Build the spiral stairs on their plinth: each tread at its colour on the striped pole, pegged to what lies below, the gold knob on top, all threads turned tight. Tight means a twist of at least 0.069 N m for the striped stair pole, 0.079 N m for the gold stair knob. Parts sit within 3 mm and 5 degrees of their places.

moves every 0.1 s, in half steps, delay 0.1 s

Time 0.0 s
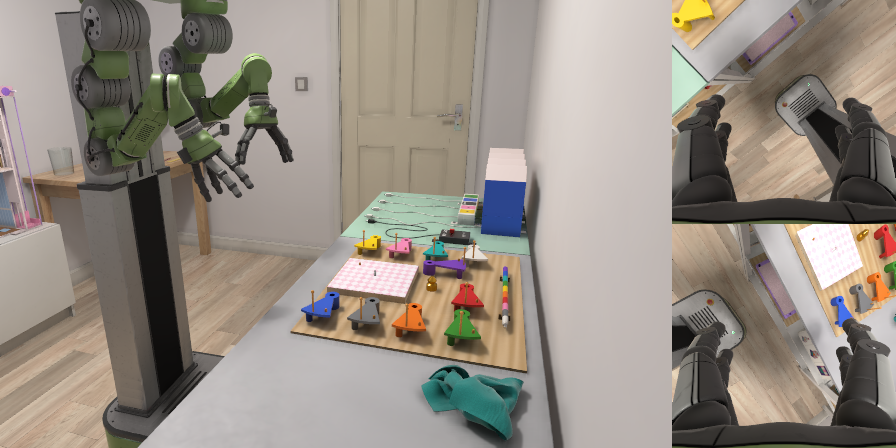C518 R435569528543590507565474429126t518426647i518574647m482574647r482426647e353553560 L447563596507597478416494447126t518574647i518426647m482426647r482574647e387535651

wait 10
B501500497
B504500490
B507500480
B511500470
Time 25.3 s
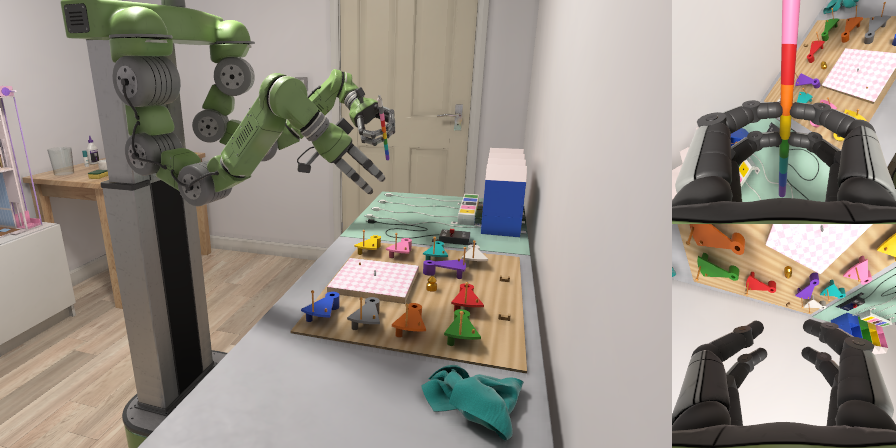C518 R517558506569571514480500598043t518470646i518529647m482529647r482471647e422563526 L536549603554556437417549472005t518512629i518491629m482491629r482512630e440559639

hold
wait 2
R485534492501488497500 L497516468491506500500
R472574485500476496500 L497534432480514501500
R471602483502462495500 L496544408471522505500
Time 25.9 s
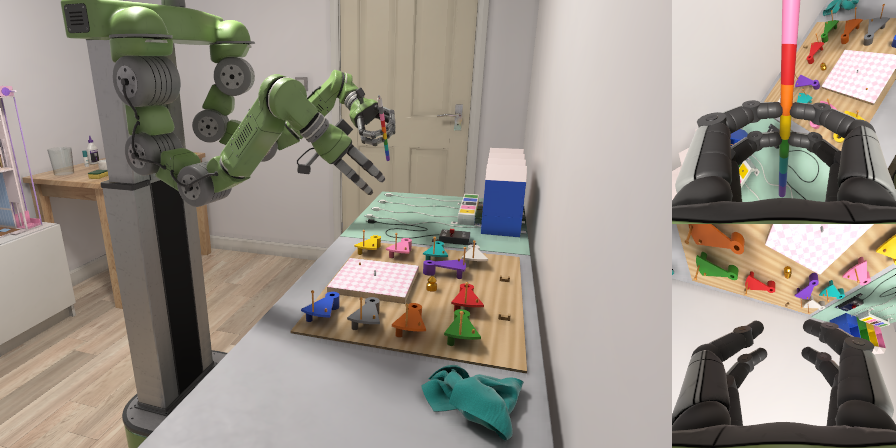C518 R515563505569570518474500597043t518470646i518529647m482529647r482471647e419567526 L535551598552553433416547473005t518512629i518491629m482491629r482512630e439562638

R480614487505454493500 L495546395464528509500
R496620496505450493500 L491546388461530511500
R507620505504448494500 L488542387461532515500
R516616519504444494500 L481534386462534519500
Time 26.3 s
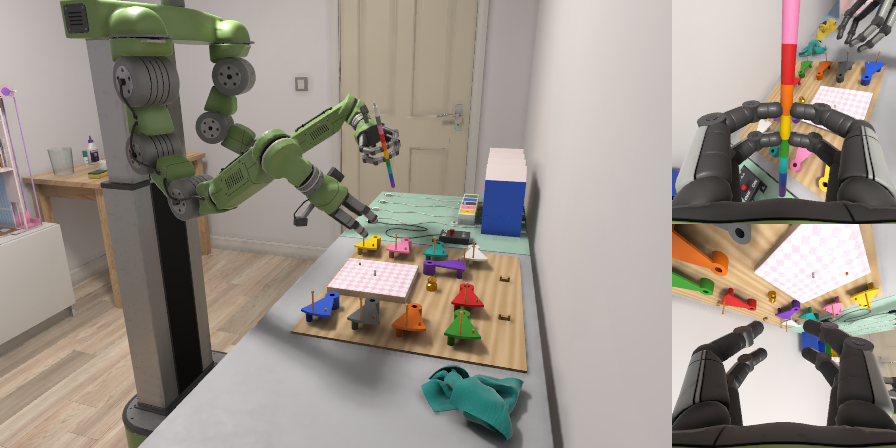C518 R513588504561566543443499582043t518470646i518529647m482529647r482471647e418572521 L534561574532536413408534480005t518512629i518491629m482491629r482512630e443566636

R524608535504442494500 L477526386465536520500
R529582557503442496500 L474522386470536521500
R529558571501444497500 L474520386475534521500
R523536569499456498500 L473526388478534522500
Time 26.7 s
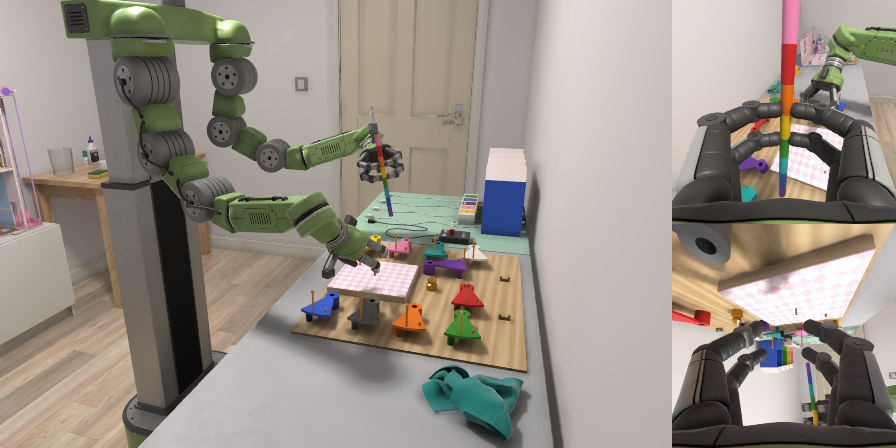C518 R518609514539562568413499550043t518470646i518529647m482529647r482471647e432568515 L528567549503517401401516499005t518512629i518491629m482491629r482512630e454567629

R517522561500470500500 L472536395480534523500
R515520557500486500500 L478552421484530521500
R515518553 L486564454488522517500
R507512532 L493558481494512510500
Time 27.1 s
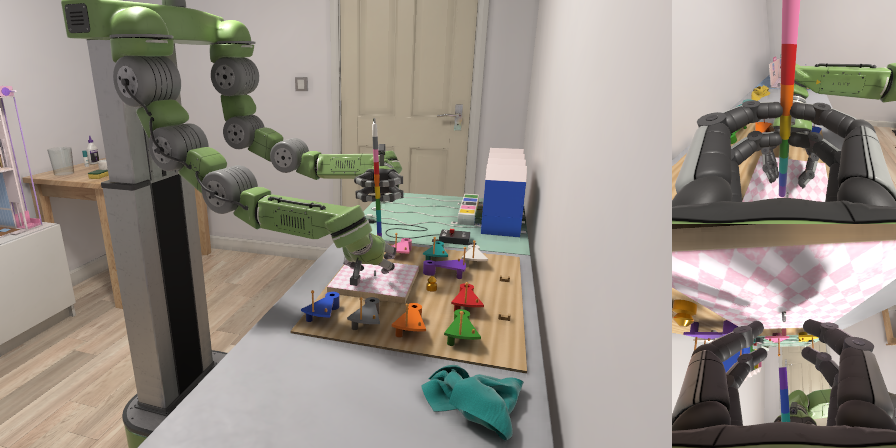C518 R522615527525561575405500532043t518470646i518529647m482529647r482471647e439566518 L523576529479502402402502521005t518512629i518491629m482491629r482512630e467564619

R502502513499500498500 L496542496
L496522502
hold
R497496499
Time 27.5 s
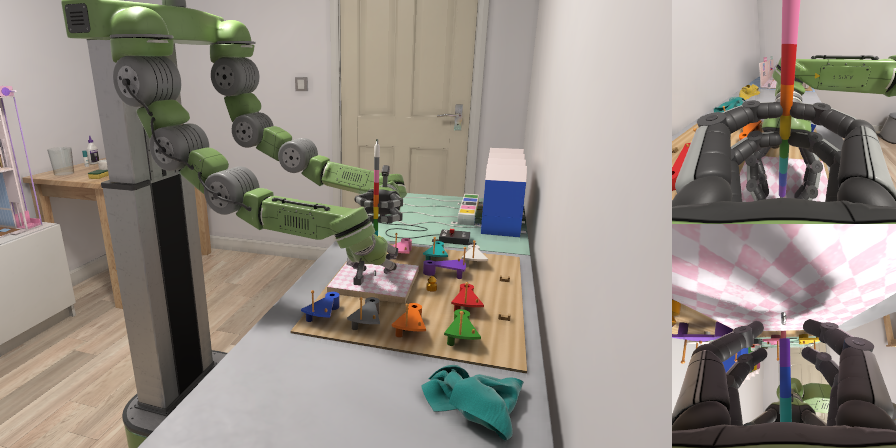C518 R523617530526562575405500532043t518470646i518529647m482529647r482471647e439566519 L522584527475500403403499525005t518512629i518491629m482491629r482512630e469564618

hold
hold
hold
R499498503 L499498503
hold
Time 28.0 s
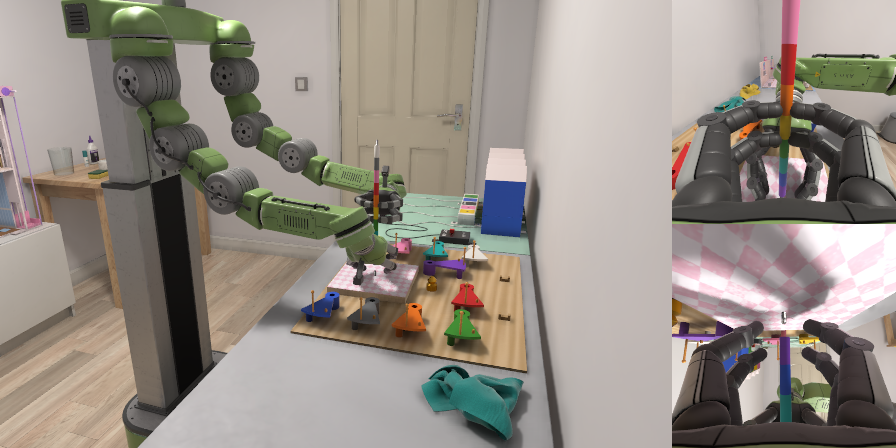C518 R523616530526562574405500532043t518470646i518529647m482529647r482471647e439566519 L523584527476500403403499524005t518512629i518491629m482491629r482512630e469564618

L499496503
hold
hold
hold
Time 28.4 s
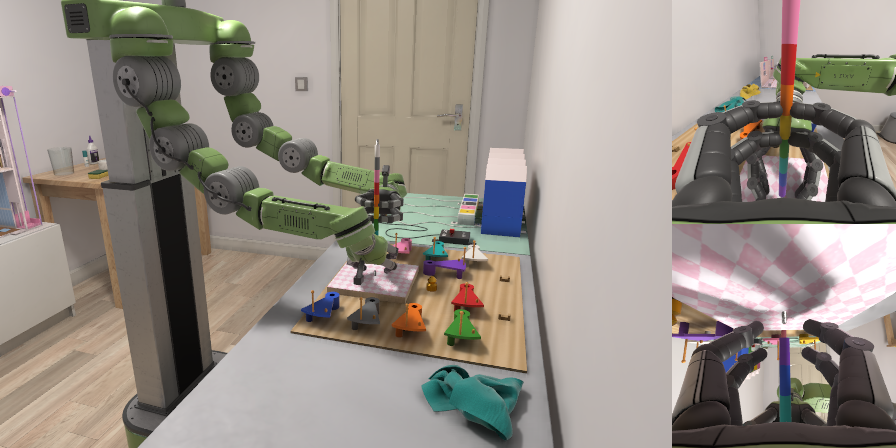C518 R523616530526562574405500532043t518470646i518529647m482529647r482471647e439566519 L523584528476500403403499524005t518512629i518491629m482491629r482512630e469564618

R496500502
R496506502
R495512503501500502500
R495512503
R496510502
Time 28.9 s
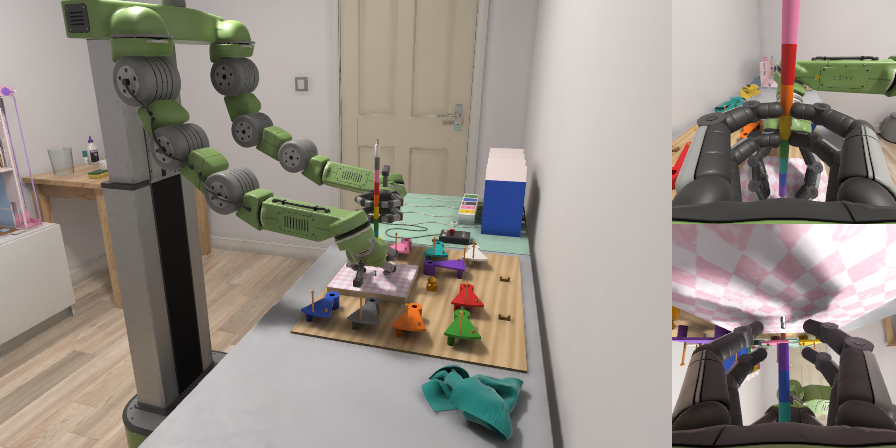C518 R523619530525561575405499532043t518470646i518529647m482529647r482471647e439566519 L523584528476500403403499524005t518512629i518491629m482491629r482512630e469564618

R496508502
R496508502
L500500500
R496508502
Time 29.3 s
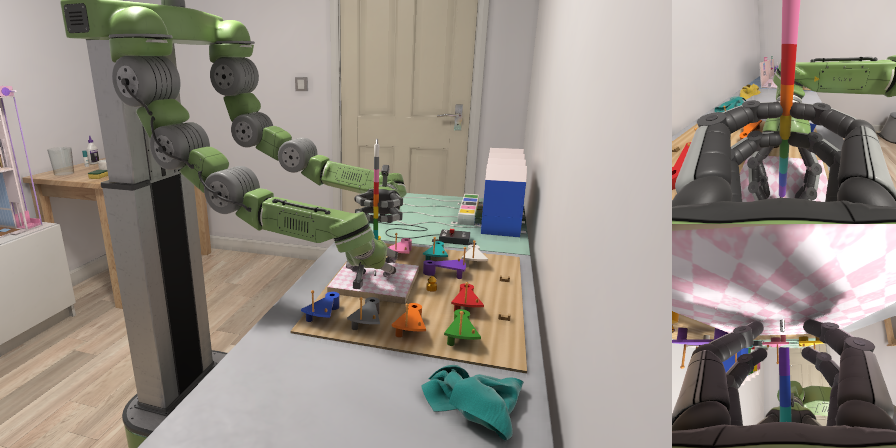C518 R523619530525561575405499533044t518470646i518530646m482529647r482471647e440566518 L523584528476500403403499524005t518512629i518491629m482491629r482512630e469564618

hold
hold
R495512503
R495514503
hold
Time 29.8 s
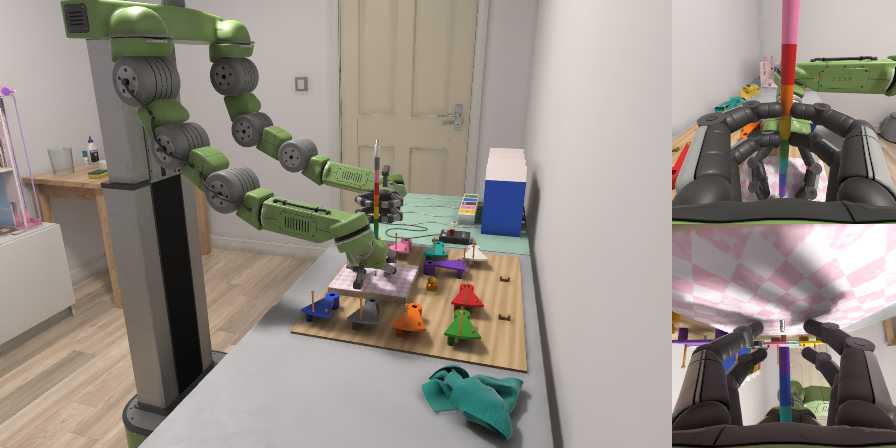C518 R523619530525561575405499533044t518470646i518530646m482529647r482471647e440566518 L523584528476500403403499524005t518512629i518491629m482491629r482512630e469564618

R493516504i500501501
L500506500
Rt501500501 L501512497
L500514496
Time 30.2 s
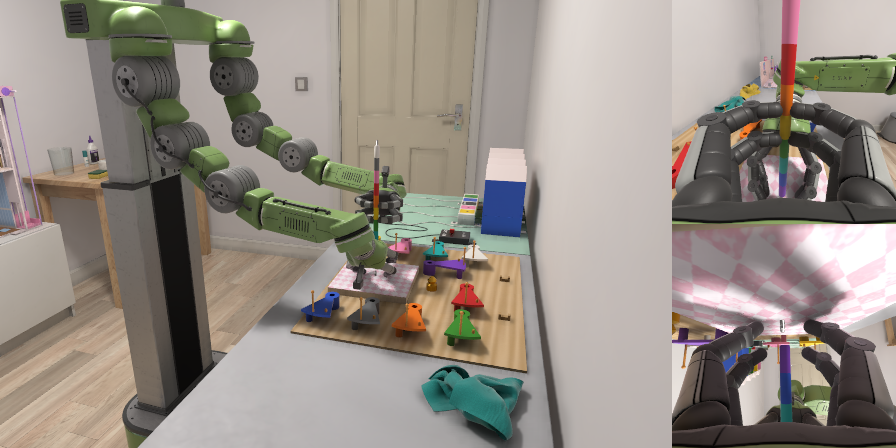C518 R523619530526561575406499533044t518470646i518530646m482529647r482471647e440566518 L523585528476500403403499524005t518512629i518491629m482491629r482512630e470564617

L500514496
hold
hold
Rt501499500 L500500500
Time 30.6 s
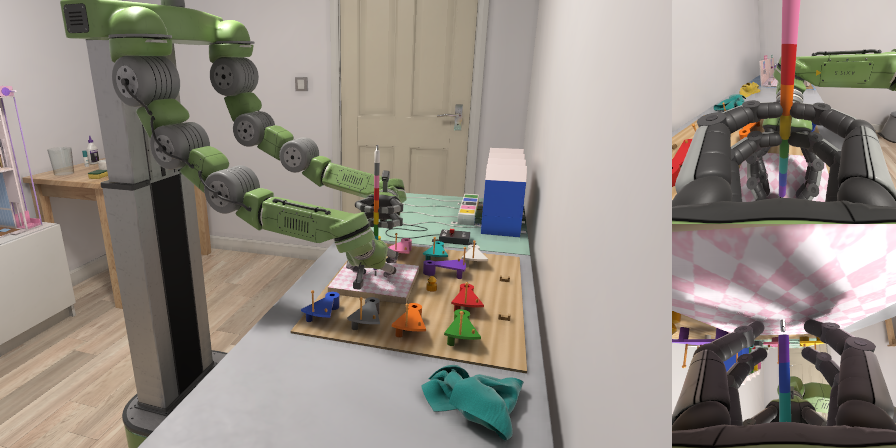C518 R523619530526561575406500533044t518471647i518530646m482529647r482471647e440566518 L523587527476500403403499524005t518512629i518491629m482491629r482512630e471564617

Ri500500501
hold
Rt501499500
L501500497
hold
Rt501499500
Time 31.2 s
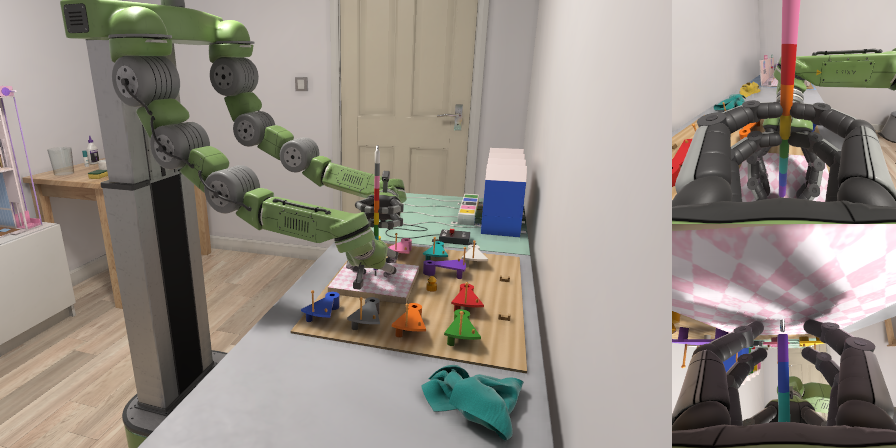C518 R523619530526561575405500532044t518470646i518530646m482529647r482471647e440566518 L523587527476500403403499524005t518512629i518491629m482491629r482512630e471564617

L500500500
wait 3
L498502501
L498504501
L500508500m500517490r500481488
L500510500
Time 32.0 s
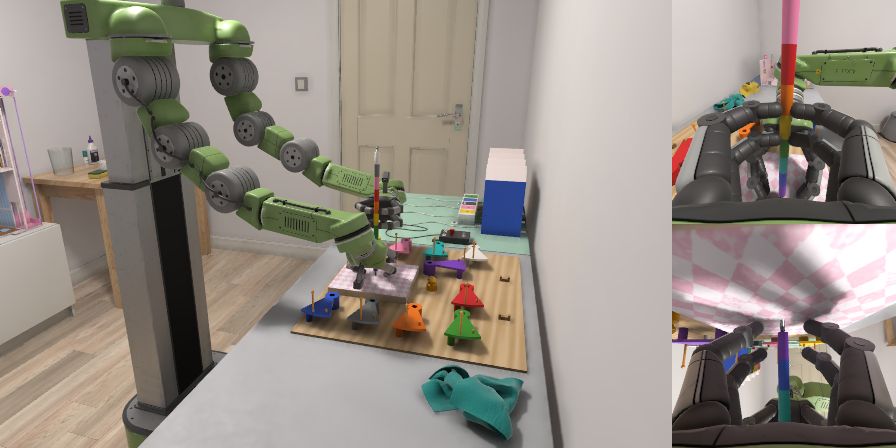C518 R523619530525561575405500532044t518470646i518530646m482529647r482471647e440566518 L523588527476500403403499524005t518512629i518491629m482491629r482512630e471564617

L500510500
L500508500
L500508500
Rt501499501i500501502 L500508500
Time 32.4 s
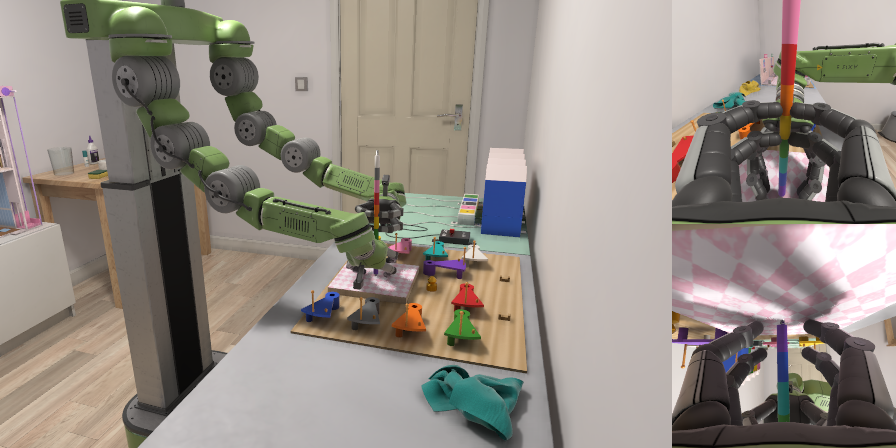C518 R523619530525561575405500532044t518470646i518530646m482529647r482471647e440566518 L523591527475500403403499525005t518512629i518491629m482491630r482512630e472564616

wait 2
Ri500502501
hold
Lt500493496i500512493m500512493r500487493
Lt500498499i500503499m500503499r500496499
Rt500499500i500502501 L501498502504500498500t500501500i500499500m500499500r500501500
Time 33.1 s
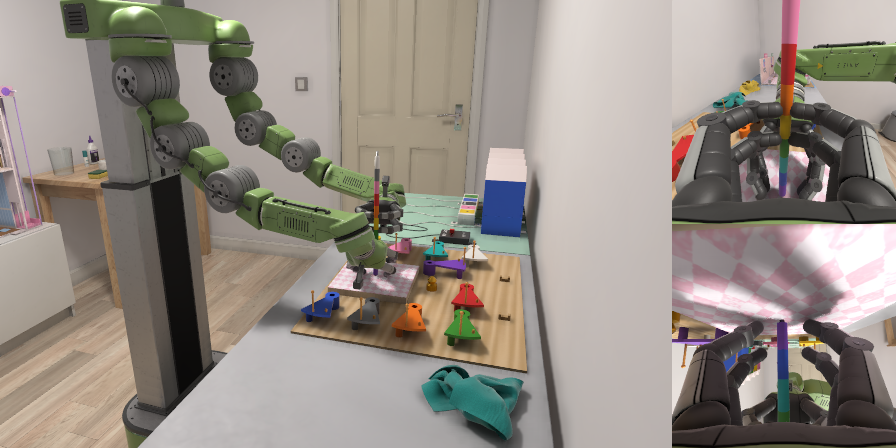C518 R523619530526561575405500533044t518470647i518529647m482529647r482471647e440566518 L523591527476500403403499524006t518513630i518491630m482491630r482513630e472564616

L499484503513500496500t500501500m500499500
Ri500502501 L500468504524500495500t500502499i500499499m500499499r500501499
L500456504530500492500t500502499i500498499m500498499r500502499
Rt501498500 L500454504534500492500t500507500i500491500m500491500r500507500
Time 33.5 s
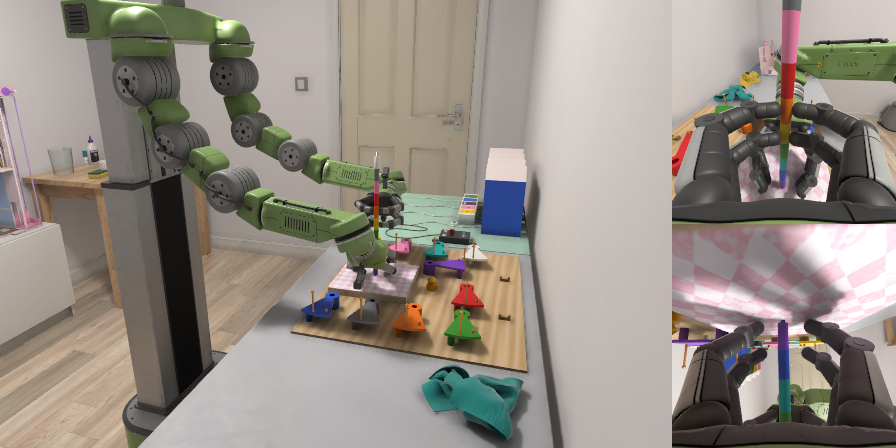C518 R523619530525561575405499533044t518470647i518530647m482529647r482471647e440565518 L523585528476516404403500524010t518515629i518489629m482489630r482514630e468563618

L500448504542502490500t500507501i500490501m500490501
L501442506549502487500t500504501r500505501
Rt501499500 L501440506555500486500t500501501
L501442506558500487500
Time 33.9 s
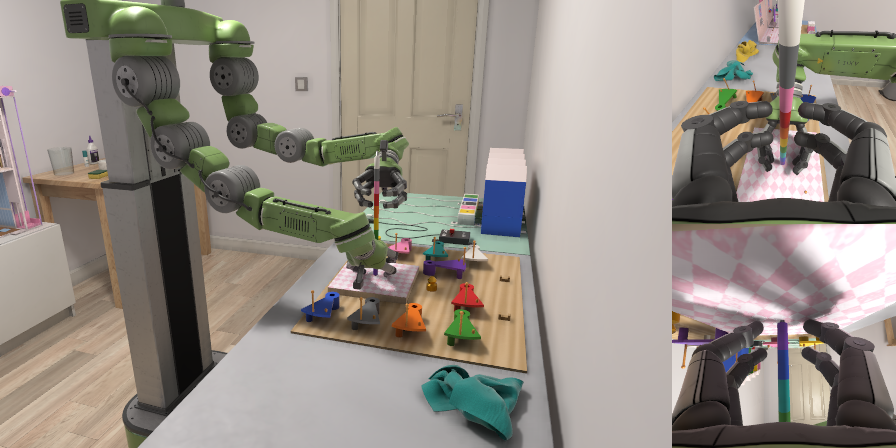C518 R523619530525561575405500532044t518470647i518530647m482529647r482471647e440565518 L523575529479550416403500524026t518521630i518480630m482480630r482520630e468553615

Ri500503501 L500446504560500486500
L502456504560500486500
L500468504560500486500
L500476504560500486500
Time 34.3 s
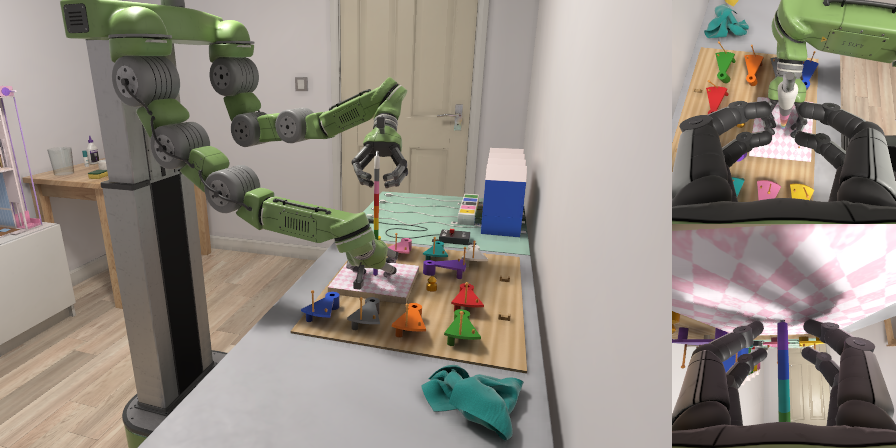C518 R523619530525561575405500532044t518470646i518530646m482529647r482471647e440565518 L524566531487583446403500524026t518521631i518479630m482479631r482520630e471537606

L499482503560500486500
L498486501559502484500
L498490501554502487500e503444434
L498492501544500489500e503464443
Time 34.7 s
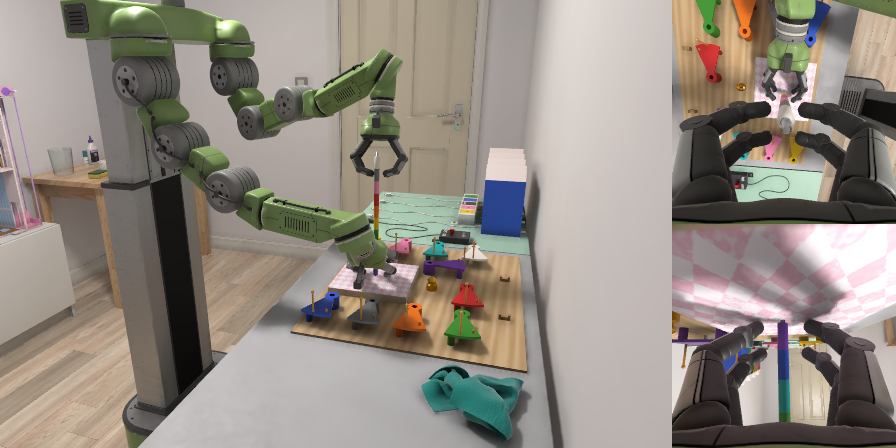C518 R523619530525561575405500532044t518470646i518530646m482529647r482471647e440565518 L524563533496599486403500525026t518521631i518479630m482479631r482520630e472522592

L498494501528500493500
L498498501513500496500
L501500502505500497500
hold
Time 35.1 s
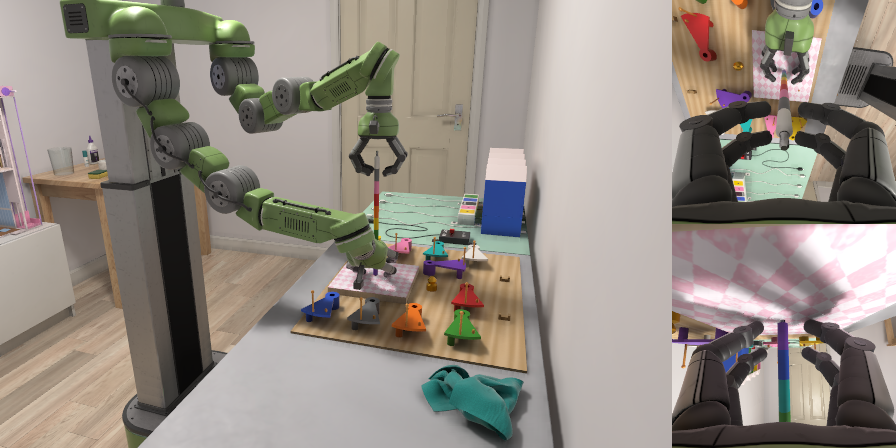C518 R523619530526561575405500533044t518470646i518530646m482529647r482471647e440566518 L524562533500600500403500524026t518521631i518479630m482479631r482520630e472519587

hold
L497500499t500497500i500501500m500501500r500499500
Rt501498501 Lt500494500i500505500m500505500r500495500
Lt500494500
L500500500i500505500m500505500r500495500
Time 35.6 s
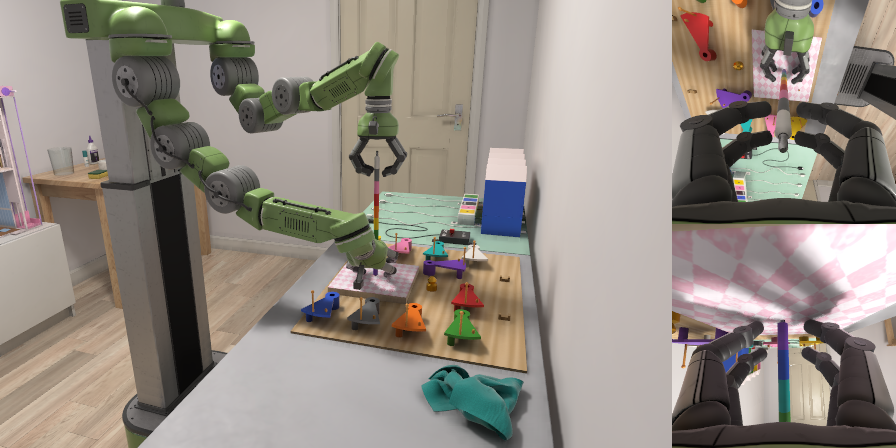C518 R523619530526561575405500533044t518470646i518530646m482529647r482471647e440566518 L524562533500600500403500524020t518517631i518482630m482482631r482518630e471519587

Lt500498500i500505500m500505500r500495500
Lt500498500i500505500m500505500r500495500
Lt500497500i500505500m500505500r500495500
Lt500497500i500500501m500505500r500495500
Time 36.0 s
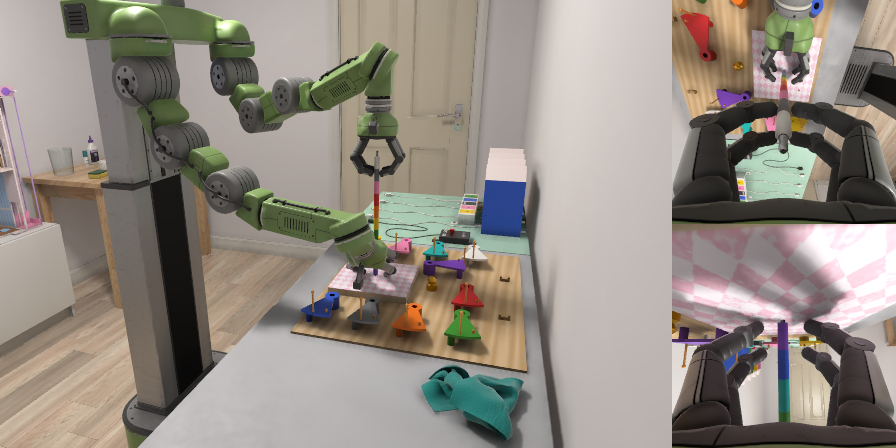C518 R523619530526561575406500533044t518470647i518530646m482529647r482471647e440566518 L524562533500600500403500524011t518514631i518487631m482487631r482512631e471518587

Lt500496500i500499500m500505500r500495500
Lt500501500m500505500r500495500
Lm500505500r500495500
L501500502t500496497i500509496m500506496r500494496
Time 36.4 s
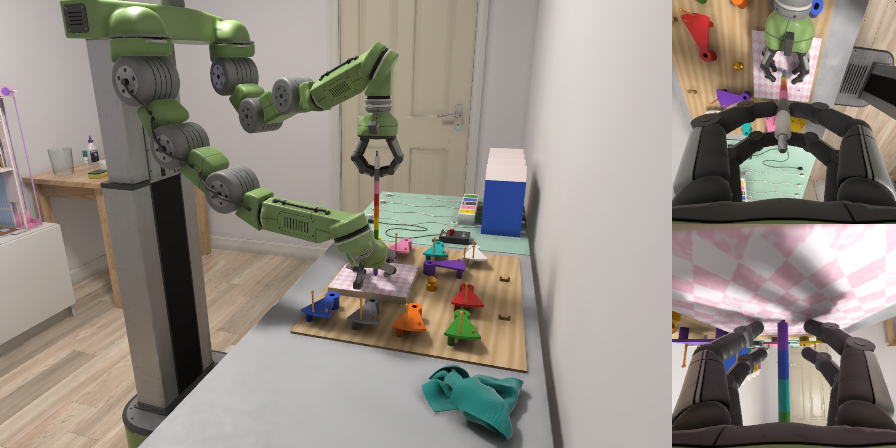C518 R523619530526561575406500533044t519470647i518530646m482529647r482471647e440566518 L524562533500600500403500524011t518512631i518486631m482493631r482507631e471518587

Lt500490494i500516491m500512491r500488491
L503500501500508500500t500486491i500521487m500518486r500483486
L508498498500550500500
L513498494500594500500t500486492i500520487r500482487
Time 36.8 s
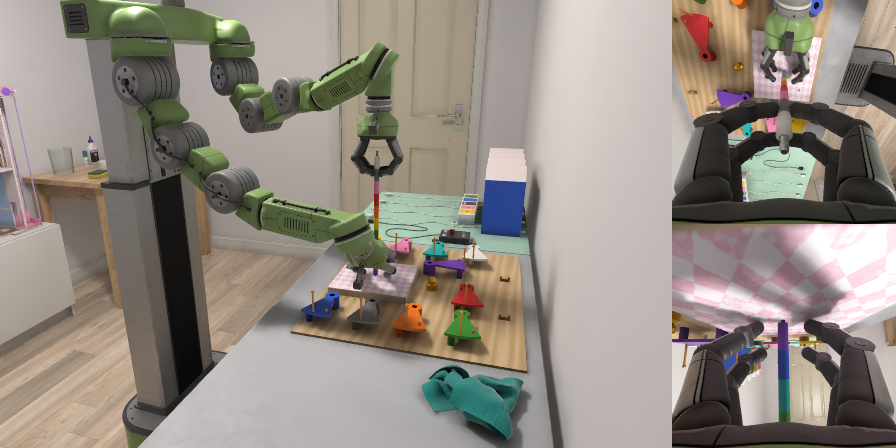C518 R523619530526561575406500533044t518470647i518530646m482529647r482471647e440566518 L524562533500600500405500531007t518511630i518488630m482494630r482506629e472519586

Rt500497500 L513498491500614500500
L512500487500618500500
Ri500502502 L508500485500620500500
L504500482500620500500e511498486
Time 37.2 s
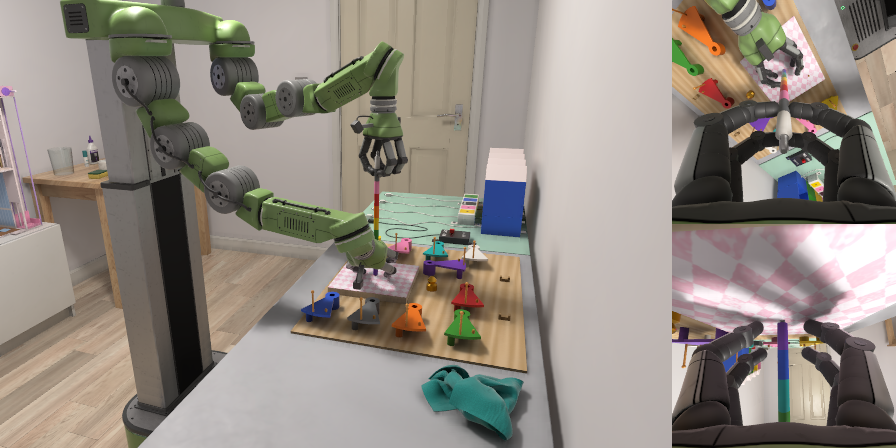C518 R523619530526561575406500533044t518469646i518530646m482529647r482471647e440566518 L527562530500600500461500592006t518510630i518488631m482494630r482506630e475521583

Ri500503502 L500500482500618500500e506498486
Re496508502 L496500482500618500500e506506486
Rt501499501 L492500484500618500500e501504488
L488500486500620500500
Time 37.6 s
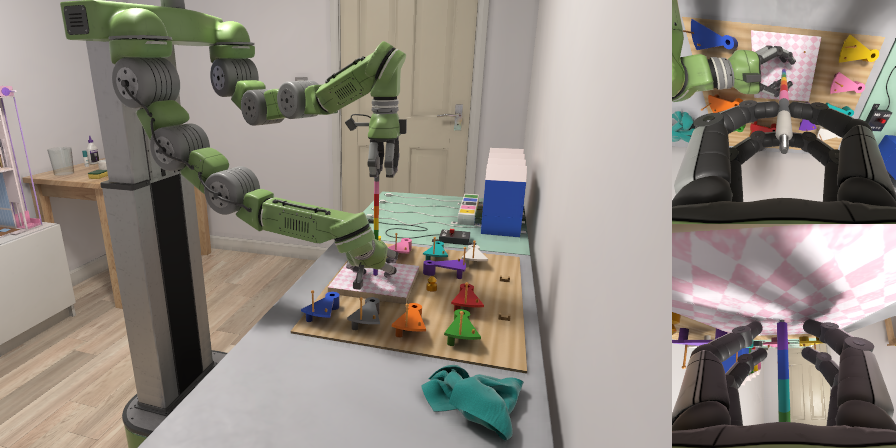C518 R523619530525561575406499533045t518469646i518529647m482529647r482471647e440566518 L527562527500600500547500588006t518511631i518488631m482494630r482506630e476521580

Rt501500501 L485500487500620500500e496500493
Rt501500500i500503501 L482500491501618502500e494496496
Re498502501 L482500496500618500500e489494501
Ri500503501 L479500499500620500500e488496504
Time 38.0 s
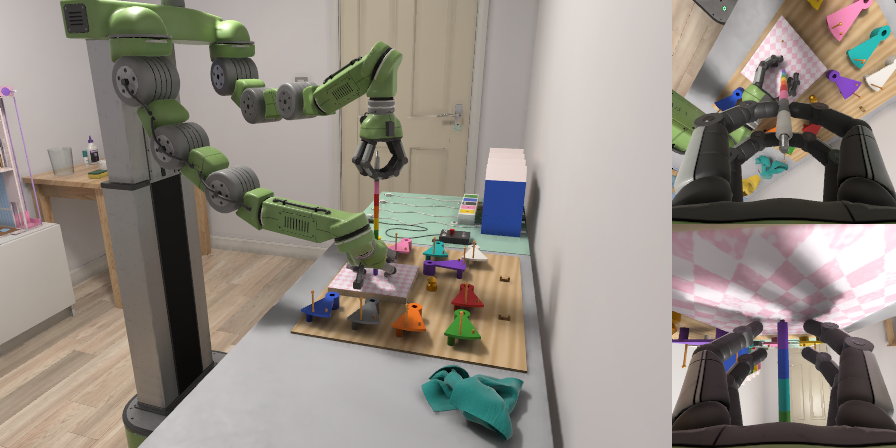C518 R523619530526561575405500533045t519469647i518530647m482529647r482471647e440565518 L524562524500600500598500519006t518510631i518488631m482494630r482506630e474521579

Re498502501 L479500504500620500500e486494507
Re498506501 L481500507500618500500e487496509
Re498510501 L483500511500618500500e487500511
L485500514500620500500e494508510
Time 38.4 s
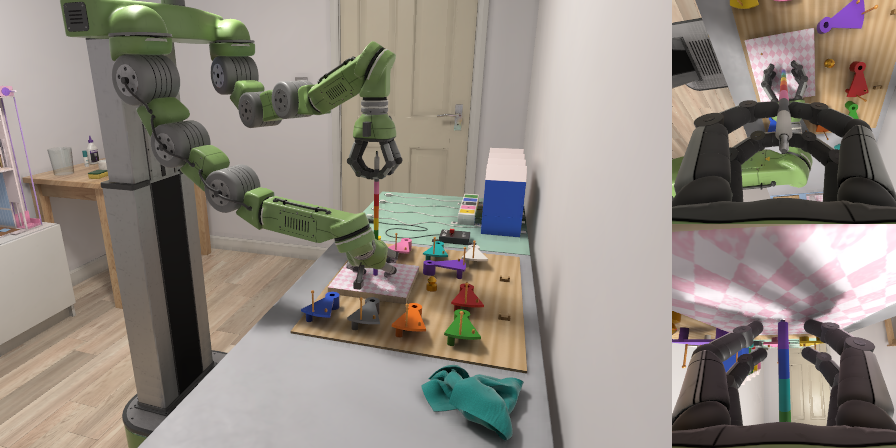C518 R523619530526561575405500533045t519470647i518530647m482529647r482471647e440566518 L520562525500600500576500435006t518510631i518488631m482494630r482506630e471521581

L488500517500620500500e496512509
L493500517500612500500t500490493i500516490m500514491r500486491
L496500513500568500500t500497498i500506497m500505497r500495497
L498500505500524500500t500501500i500500501m500499500r500501500
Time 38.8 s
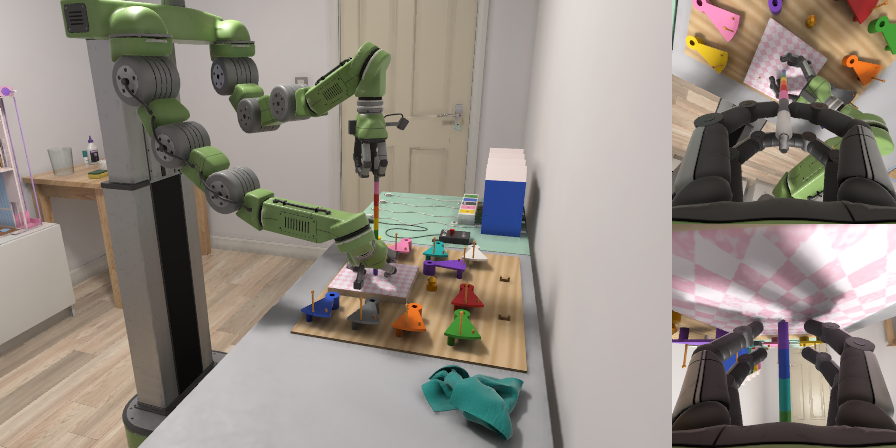C518 R523619530526561575405500533045t519470647i518530647m482529647r482471647e440566518 L519562528500600500503500400006t519510631i518488631m482494630r482506630e470524583

Ri500502501 Lt500501500i500499500
Lt500502500i500498500m500498500r500502500
Lt500502500i500498500m500498500r500502500
Rt500501500 Lt500506500i500495499m500493500r500507500
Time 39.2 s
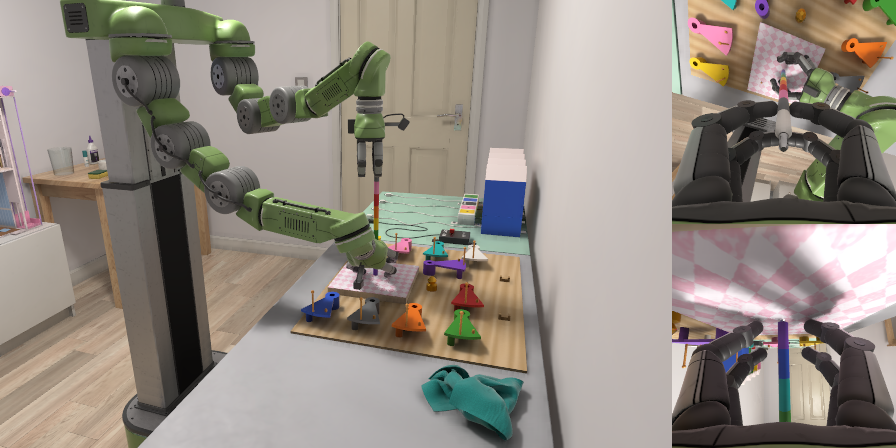C518 R523619530526561575405500533045t519470647i518530647m482529647r482471647e440566518 L518562528500600500499500400011t519513631i518486631m482492630r482507630e470524583

Li500494499m500491500r500509500
Li500496499
Lt500501500i500499500r500505501
L499500503i500502500m500498501
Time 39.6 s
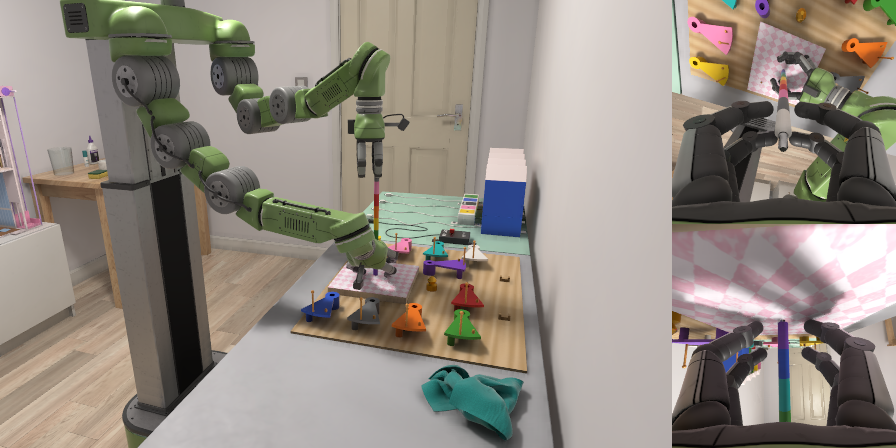C518 R523619530526561575406500533045t518470647i518530647m482529647r482471647e440566518 L518562528500600500499500400021t519518631i518481630m482484630r482516630e470524583

hold
L501500502500494500500i500501500
Ri500502501 L502500495500454500500
L503500487500412500500
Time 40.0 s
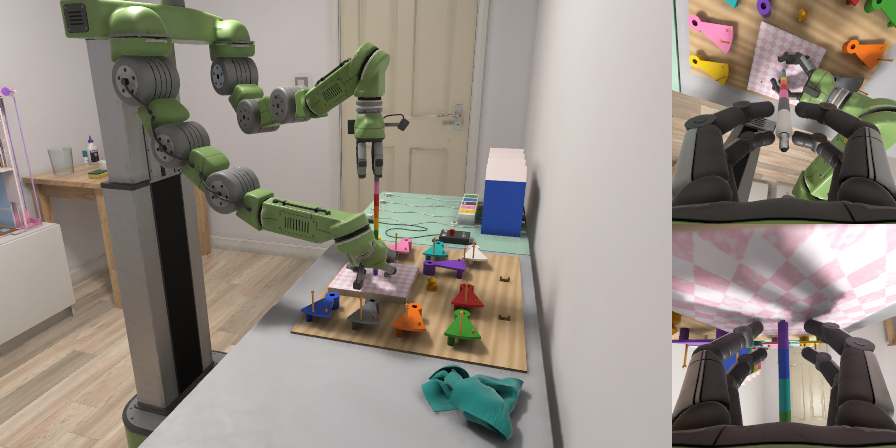C518 R523619530526561575406499533045t518470647i518530647m482529647r482471647e440566518 L519563528500600500513500401020t519518631i518482630m482483631r482517631e470523583

L504500487500392500500
L507498487500390500500
L511498490500390500500e511476490
L514500493500388500500e513488491
